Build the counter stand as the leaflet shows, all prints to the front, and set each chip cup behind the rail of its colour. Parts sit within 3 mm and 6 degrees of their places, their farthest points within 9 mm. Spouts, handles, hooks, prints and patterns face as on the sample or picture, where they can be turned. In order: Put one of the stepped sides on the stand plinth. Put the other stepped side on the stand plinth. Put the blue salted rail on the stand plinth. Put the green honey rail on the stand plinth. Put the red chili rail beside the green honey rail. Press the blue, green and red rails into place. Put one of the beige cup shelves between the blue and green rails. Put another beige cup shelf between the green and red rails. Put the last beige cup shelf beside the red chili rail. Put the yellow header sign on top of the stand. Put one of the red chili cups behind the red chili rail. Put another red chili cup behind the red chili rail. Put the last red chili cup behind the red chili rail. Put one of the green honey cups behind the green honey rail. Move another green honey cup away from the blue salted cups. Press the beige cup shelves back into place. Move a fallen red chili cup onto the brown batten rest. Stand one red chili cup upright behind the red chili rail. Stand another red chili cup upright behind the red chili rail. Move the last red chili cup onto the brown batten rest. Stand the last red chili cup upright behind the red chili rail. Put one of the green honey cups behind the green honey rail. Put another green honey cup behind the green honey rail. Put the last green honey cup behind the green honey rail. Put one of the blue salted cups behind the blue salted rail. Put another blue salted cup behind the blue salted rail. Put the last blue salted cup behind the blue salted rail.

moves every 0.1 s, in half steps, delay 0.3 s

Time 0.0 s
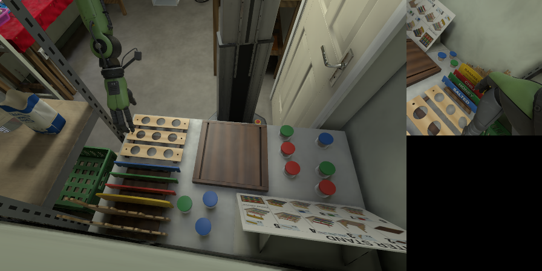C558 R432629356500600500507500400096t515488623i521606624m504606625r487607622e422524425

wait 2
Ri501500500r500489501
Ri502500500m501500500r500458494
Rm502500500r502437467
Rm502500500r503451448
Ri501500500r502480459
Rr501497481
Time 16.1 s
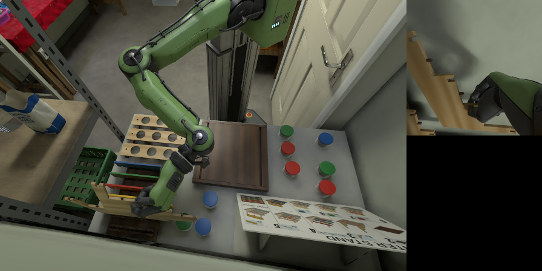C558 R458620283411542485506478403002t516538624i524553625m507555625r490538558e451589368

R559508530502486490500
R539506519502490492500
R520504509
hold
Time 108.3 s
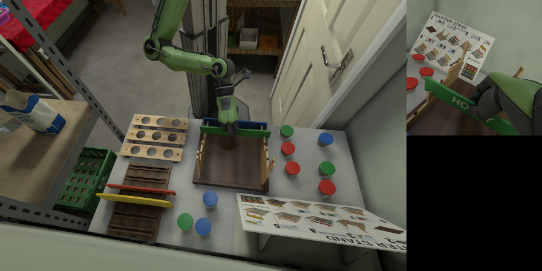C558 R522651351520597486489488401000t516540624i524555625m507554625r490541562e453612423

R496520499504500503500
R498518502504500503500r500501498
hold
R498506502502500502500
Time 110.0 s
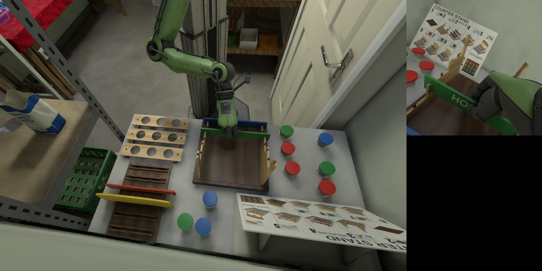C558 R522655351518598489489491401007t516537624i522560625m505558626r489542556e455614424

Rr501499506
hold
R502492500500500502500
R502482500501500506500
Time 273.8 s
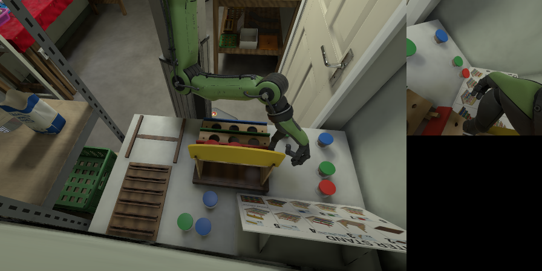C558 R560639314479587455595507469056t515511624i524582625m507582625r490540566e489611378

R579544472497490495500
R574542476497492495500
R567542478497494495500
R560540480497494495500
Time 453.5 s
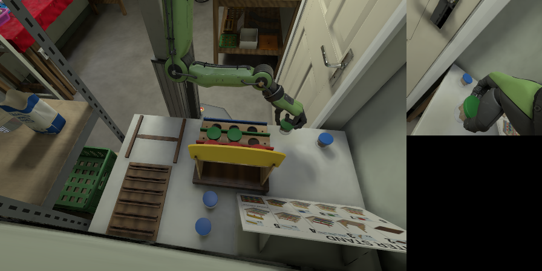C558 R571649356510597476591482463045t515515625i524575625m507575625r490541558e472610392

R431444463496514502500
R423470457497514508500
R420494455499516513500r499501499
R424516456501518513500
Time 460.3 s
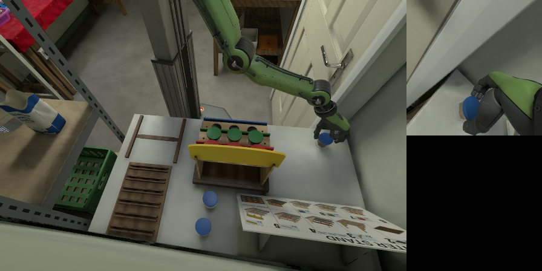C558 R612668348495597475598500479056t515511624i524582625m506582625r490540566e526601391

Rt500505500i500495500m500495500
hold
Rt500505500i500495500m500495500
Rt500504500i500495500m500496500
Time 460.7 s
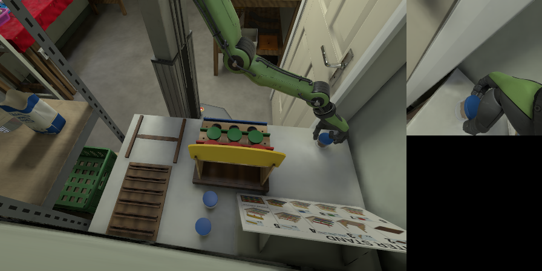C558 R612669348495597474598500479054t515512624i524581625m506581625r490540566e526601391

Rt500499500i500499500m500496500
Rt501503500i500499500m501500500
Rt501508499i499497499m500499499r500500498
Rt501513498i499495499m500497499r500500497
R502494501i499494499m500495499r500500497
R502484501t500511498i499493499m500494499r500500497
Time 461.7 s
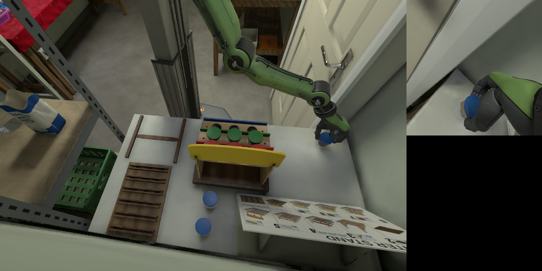C558 R613667348495597474598500479044t515517624i524576625m506576625r490540562e525602391

R443468511498506489500i500493499r500501497
R435468512499506490500
R426468514499508490500
R418466516500506493500t501512499r500501499
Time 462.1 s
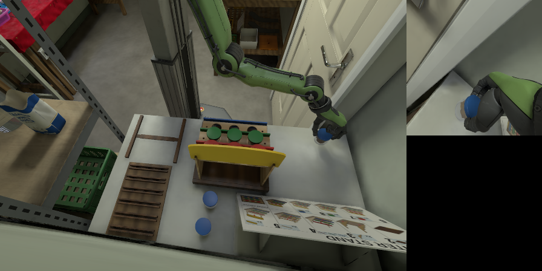C558 R605660350501596473597492476044t515517624i524576625m506576625r490541558e511608393

R410466518500506493500
R407466518499506494500
R403468518500504496500
R402468520499504497500
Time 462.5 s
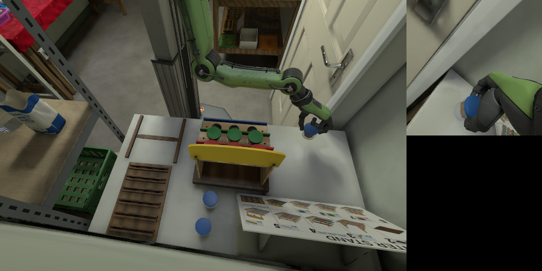C558 R590653353506596473595486471044t515516624i524576625m506576625r490542556e491612394

R400472521
R400476521
R400480521500498504500
R399486520502496508500
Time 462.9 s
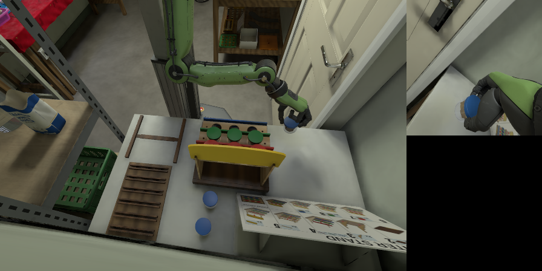C558 R569646357509596472593482468044t515517624i524576625m506576625r490542556e467609391

R398496517502494511500
R399506513502492516500
R402516508502490518500
R410526503504490517500
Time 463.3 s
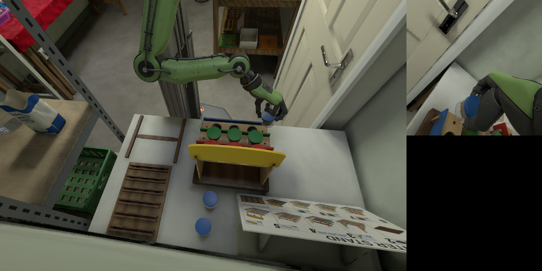C558 R548643361506596473594486470044t515517624i524576625m506576625r490542556e446596382

R427530498503492514500
R451526495502494511500
R474518495501496506500
R488508500
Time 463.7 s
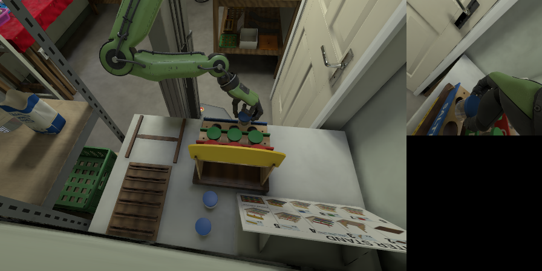C558 R528647362497597475597497477044t515517624i524576625m506576625r490542556e435579371

hold
hold
hold
hold
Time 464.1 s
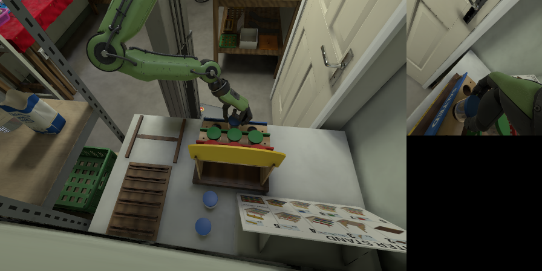C558 R523650361494597476598501479044t515517624i524576625m506576625r490542556e433576370

R503506499
R504512498
R504516498498500499500
R503516499
R501516498
R500514500
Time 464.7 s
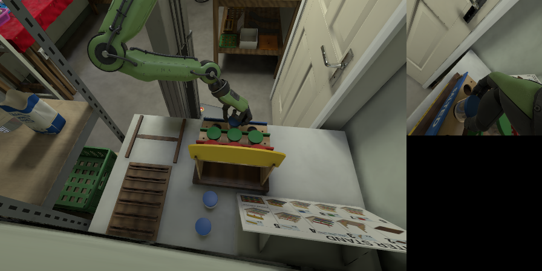C558 R524651361494597475598500479044t515517624i524576625m506576625r490542556e434579372

hold
hold
hold
hold
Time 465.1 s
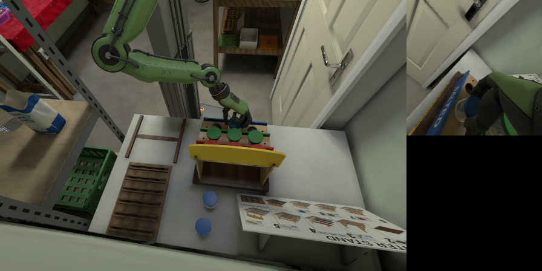C558 R524655361494597475598500479044t515517624i524576625m506576625r490542556e434582375

hold
R500500500t501506500i499497500m500497500
Rt500499500i500499500m500499500
Rt500499500i500501500m500502500
Rt500498500i500503500m500503500
Rt500497500i500504500m500504500
Rt500496500i500505500m500504500r500499502
Rr500499505
Rt500499500m500502500r500499505
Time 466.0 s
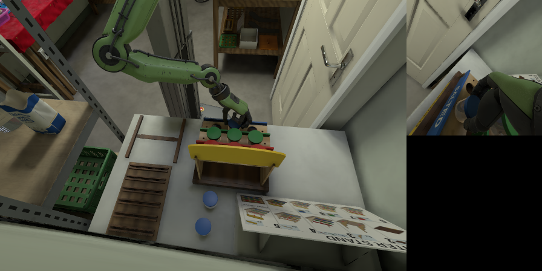C558 R524654361494597475598500479049t515514625i524578625m506578625r490542556e434581375

R502494501r500499506
R500480500r500499505
R500470500501498498500t501500500
R501468503504496498500r500500502
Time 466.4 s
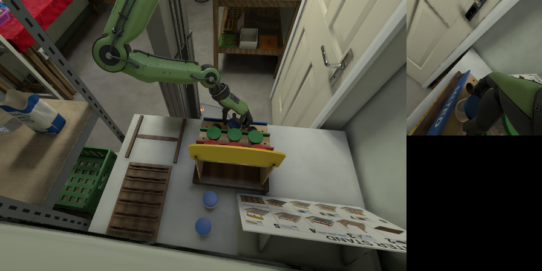C558 R524654361494597475598500479056t514511625i524582625m506582625r490541561e434581375

R501474506506490494500
R500484512510484492500
R499494513511480490500i499500500
R497498515513478492500
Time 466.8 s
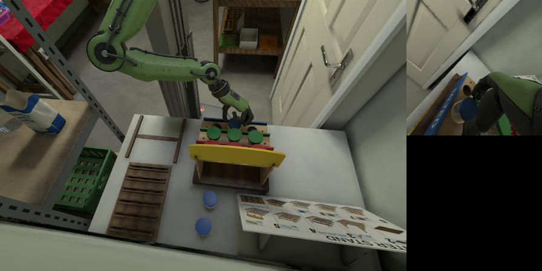C558 R524649361496597476598499481056t515511625i524582625m506582625r490540565e434573366

R496500517514476490500
R496500517515478491500
R495500516517478492500
R494500517517478492500
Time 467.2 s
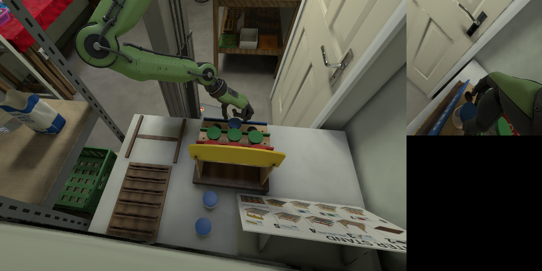C558 R524647364505599484600494495056t515511625i523582625m506582625r490540566e435563358

R490502515518480490500
R486504515519480489500
R480504513522482488500
R475502510522482488500
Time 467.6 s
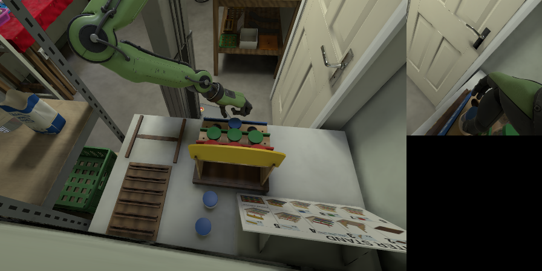C558 R523648368513599498599487510056t515511625i523582625m506582625r490540566e438556352

R471502505520484487500
R466502502520486487500
R458500499520490487500
R453500496520492487500
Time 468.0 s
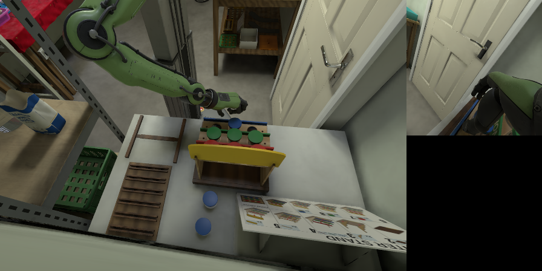C558 R519648371521597515595476520056t515511625i523582625m506582625r490540566e438554351

R449498491519494486500
R445498486517496485500
R438498481517498485500
R431496474516500486500
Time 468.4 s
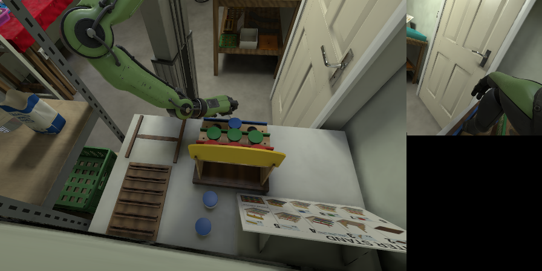C558 R510648371529591530591464522056t515511625i523582625m506582625r490540566e436554353

R423496464514502490500
R416498453512504493500
R414500442508506498500
R416500434505510503500
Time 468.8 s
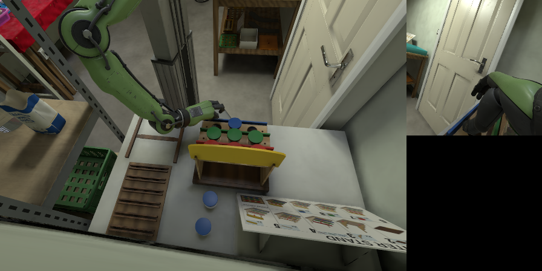C558 R497647367538583540586452518056t515511625i523582625m506582625r490540566e432556357

R422500426503514507500
R426502419501516510500
R435502413496520514500
R447502406495522516500
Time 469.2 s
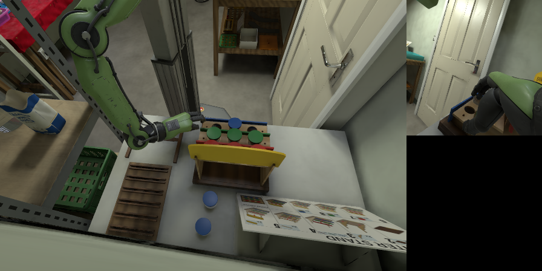C558 R480647354541581543587451511056t515511625i523582625m506582625r490540566e431559359

R459500402492524516500
R469496397489526517500
R479494393488528518500
R490492391486530517500
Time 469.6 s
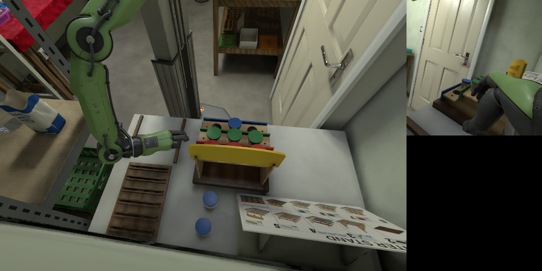C558 R466647335538585535591459499056t515511625i523582625m506582625r490540566e434562359

R499490395486528515500
R504486402485528512500
R504488420486524510500
R503492444490516508500
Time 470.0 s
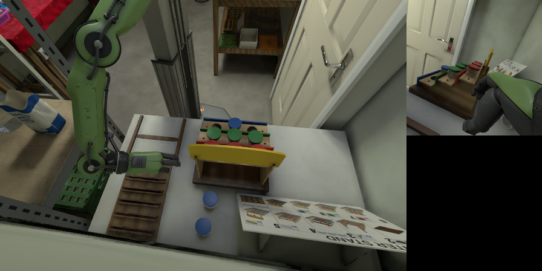C558 R462646313533592520594470483056t515511625i523582625m506582625r490540566e440564355

R502494468494510506500
R500498486
hold
R500500500498500499500
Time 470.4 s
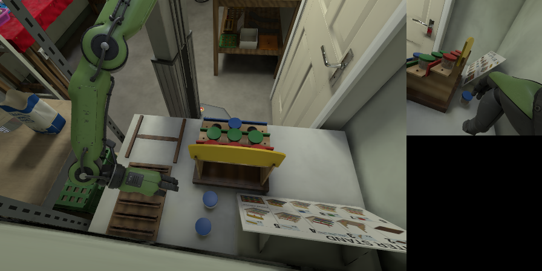C558 R463644298529595509592474472056t515511625i523582625m506582625r490540566e443564352

hold
hold
B499500502
B492500512
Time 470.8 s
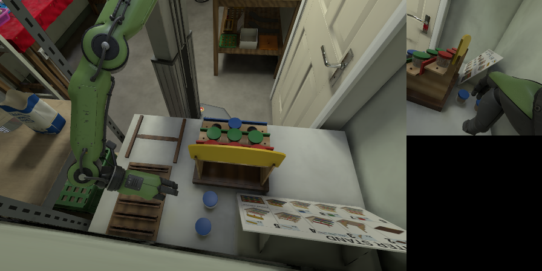C558 R463644296529595507592474471056t515511625i523582625m506582625r490540566e443564352

B480499529
R501500503 B469499544
B466499547
R496498502 B473499537
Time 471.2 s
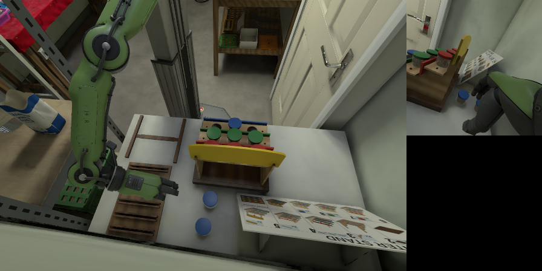C558 R465644296529595508593474473056t515511625i523582625m506582625r490540566e444564352

B486500521
hold
R507502498
hold
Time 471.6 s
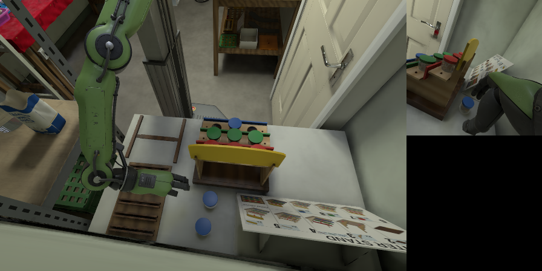C558 R472644299528595511595474484056t515511625i523582625m506582625r490540566e445564351

hold
hold
hold
hold
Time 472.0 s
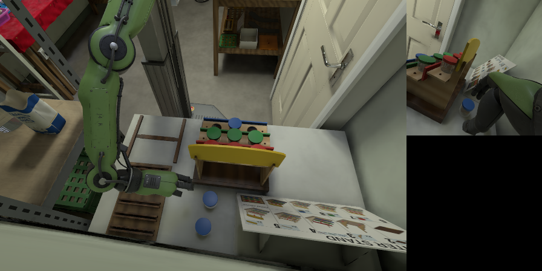C558 R473644299528595511595474484056t515511625i523582625m506582625r490540566e445564351

hold
hold
hold
R499504502
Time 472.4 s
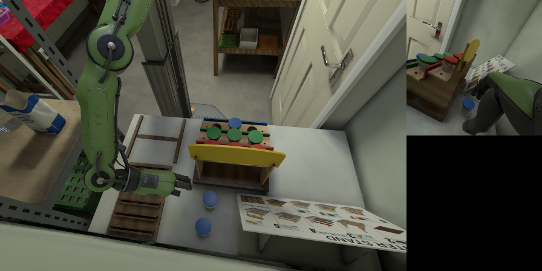C558 R473644299528595511595474484056t515511625i523582625m506582625r490540566e445564351

R500516500e500516500
R500532500e500534500
R501546498e500546500
R500552497e499548502
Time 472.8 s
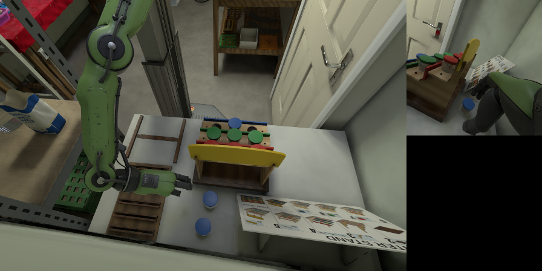C558 R473644299528595511595474484056t515511625i523582625m506582625r490540566e445565351

R500552500e499548502
R500542500e500546500
R500526500e501532498
hold
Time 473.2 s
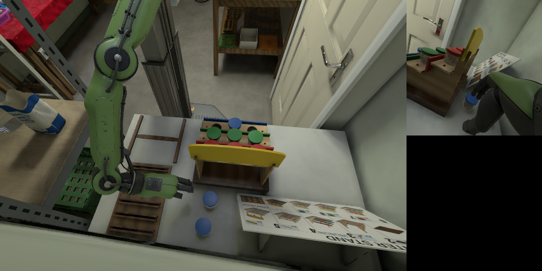C558 R473654299528595511595474484056t515511625i523582625m506582625r490540566e445575351

hold
hold
hold
hold
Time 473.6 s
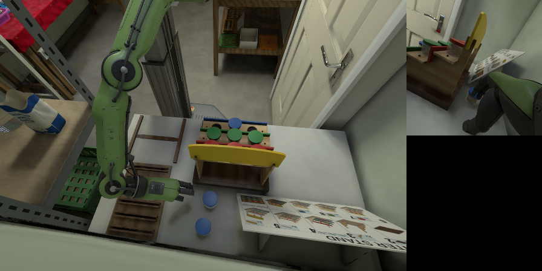C558 R473659299528595511595474484056t515511625i523582625m506582625r490540566e445579351

R510502498499498502500
R522502493496496505500
R540504487491494508500
R553506485488492511500
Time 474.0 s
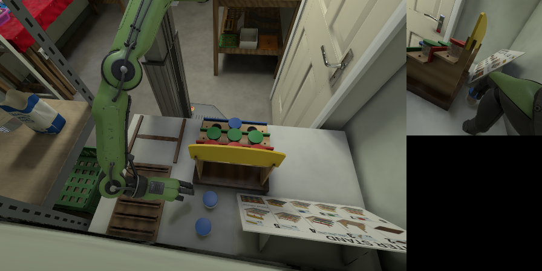C558 R473659299528595511595474484056t515511625i523582625m506582625r490540566e445579351

R566506485484490512500
R570508487481490515500
R565510493481490515500
R555508498481492515500
